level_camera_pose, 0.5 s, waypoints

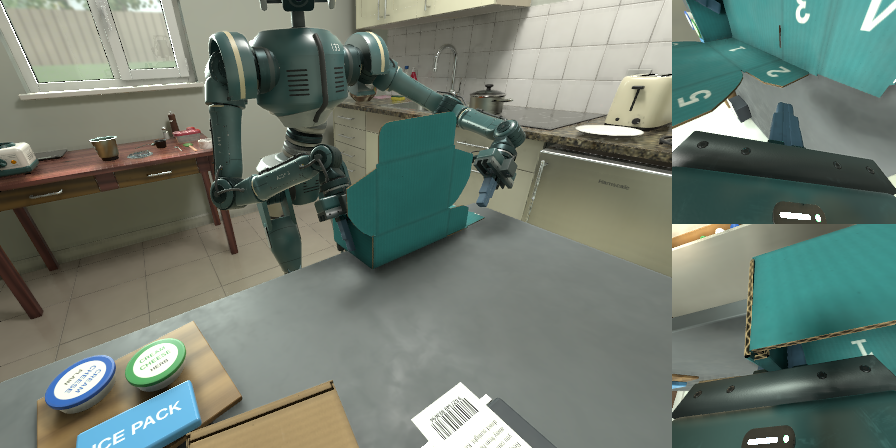R 26 374 598, 28 85 -45, 85 -1 52, 10. L 350 321 694, -48 62 -62, 70 70 16, 0. Base. Camera 1203, -2 47 88, 100 4 0
R507593399528585455585499552010 L588580423452562438570570516000 B500500500

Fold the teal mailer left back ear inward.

R507597399528585455585500552007 L581586421458570442562569538000
